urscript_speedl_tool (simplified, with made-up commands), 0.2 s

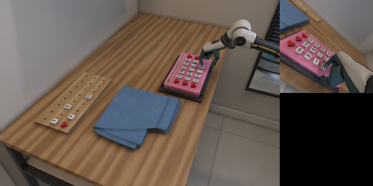R 332 637 963, -1 100 1, -91 -1 41, 17, tips 15 24 124, 15 70 125, 6 43 73, -10 41 64, -21 39 59. Base. Camera 710, 0 65 76, 100 0 0

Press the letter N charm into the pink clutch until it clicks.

speedl(in_tool([0.001, -0.007, 0.001, 0.00, 0.00, 0.00]), a=5)
rq_move(208)
set_thumb([0.000, 0.000, 0.000])
set_index([0.000, 0.000, 0.000])
set_middle([0.000, 0.000, 0.000])
set_ring([0.000, -0.003, 0.005])
set_little([0.000, 0.000, 0.000])
set_base([0.000, 0.000, 0.00])
